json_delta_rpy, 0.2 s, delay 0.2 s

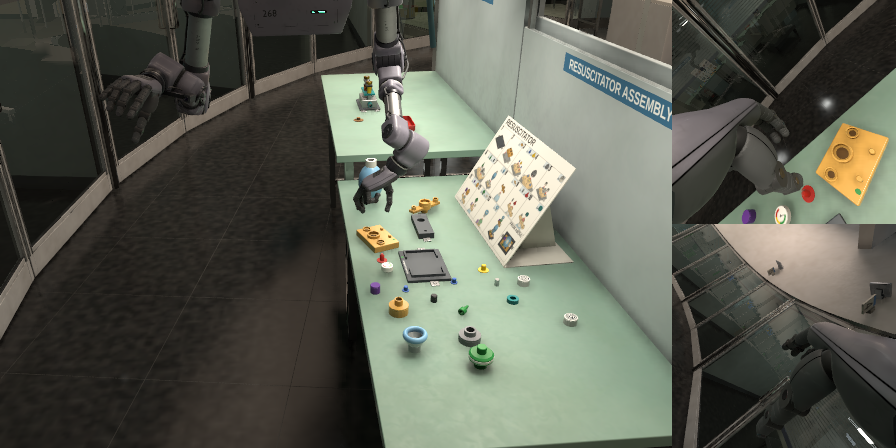R 450 -344 547, 69 -31 -65, 71 12 69, 96, tips 15 -12 123, 26 105 124, 5 106 125, -16 106 122, -40 102 103. L 62 204 152, 2 0 -100, 12 99 0, 57, tips 15 -11 125, 24 -83 125, 5 -82 125, -11 -40 66, -27 -38 59. Base. Camera 1662 25 916, -89 4 -45, 5 100 -2

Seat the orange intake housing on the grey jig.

{"left": {"position": {"x": -13.5, "y": 1.6, "z": -19.9}, "rotation": {"roll": 0.0, "pitch": 0.1, "yaw": -0.5}}}
